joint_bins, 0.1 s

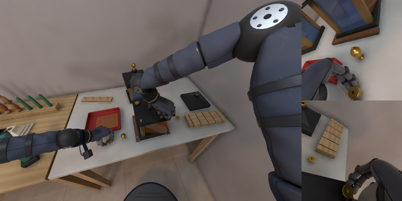R joints 122 0 -127 98 119 -91 172, 441 -68 176, -1 0 -100, -10 -100 0, 11, tips 9 35 122, 24 65 124, 6 57 123, -10 42 59, -21 40 54. L joints 86 78 -124 130 39 -30 37, 379 243 15, 0 0 -100, -77 63 0, 20, tips 15 -29 124, 24 -63 126, 6 -64 125, -10 -41 60, -21 -40 54. Torso joints 696. Base. Head 0 45. Camera 131 0 590, 71 0 -70, 0 -100 0

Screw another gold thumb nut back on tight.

129 128 127 128 130 129 127 24 124 118 131 129 131 129 128 132 130 128 128 128 128 128 129 128 128 128 128 128 128 128 12 128 128 128 128 128 128 128 128 128 128 128 128 128 128 128 128 128 128 128 128 128
